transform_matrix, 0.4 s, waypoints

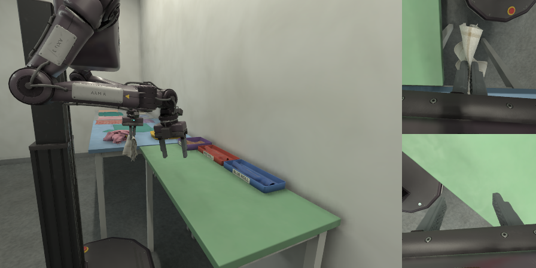R 302 -220 127, 17 0 -98, 76 -64 13, 71. L 204 285 83, -5 0 -100, -100 -1 5, 3. Base. Camera 79 -933 365, 41 89 -21, 91 -41 3
right matrix: 0.628 0.758 0.175 0.302 0.770 -0.638 0.002 -0.220 0.113 0.133 -0.985 0.127; gripper: 0.071
left matrix: 0.011 -0.998 -0.055 0.204 -1.000 -0.011 0.000 0.285 -0.001 0.055 -0.999 0.083; gripper: 0.003
base: 0.000 0.000 0.000

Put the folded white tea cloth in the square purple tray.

right matrix: 0.628 0.758 0.174 0.302 0.769 -0.639 0.004 -0.220 0.114 0.132 -0.985 0.127
left matrix: 0.011 -0.994 -0.105 0.218 -1.000 -0.011 -0.001 0.285 0.000 0.105 -0.995 0.045; gripper: 0.005
